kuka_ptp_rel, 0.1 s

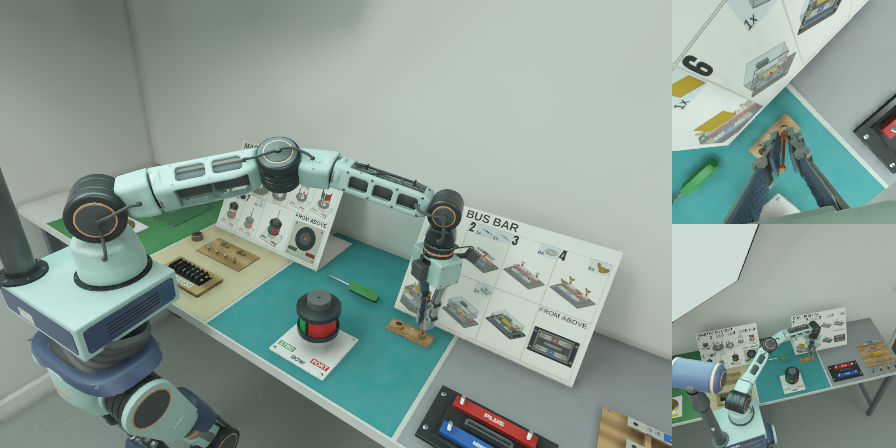R joints 38 78 -64 47 62 80 134, 382 -581 62, -1 -1 -100, -56 -83 1, 12. Torso joints 400. Base. Camera -367 -749 712, 76 42 -49, 51 -86 4

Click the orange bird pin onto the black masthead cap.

PTP_REL {A1 0.12, A2 -1.36, A3 -0.25, A4 -0.44, A5 -0.77, A6 1.41, A7 0.29}
GRIP(6.9)
